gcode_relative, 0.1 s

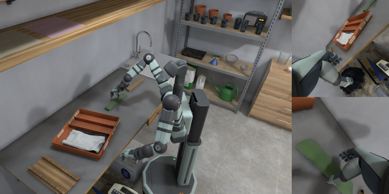R 491 -386 913, 0 1 -100, 83 -56 0, 72, tips 12 -3 104, 18 81 106, 4 82 105, -11 82 103. L 366 327 1018, 9 -5 -99, -88 47 -10, 60, tips 12 -3 104, 18 -75 105, 3 -76 105, -11 -76 102. Base. Camera 351 1025 2039, -7 -78 -62, -100 7 3

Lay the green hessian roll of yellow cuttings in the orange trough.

T1 G91 G1 X-0.1 Y0.0 Z-2.6
T2 G91 G1 X0.0 Y0.0 Z0.0 A0.0 B0.0 C0.0 S59.9
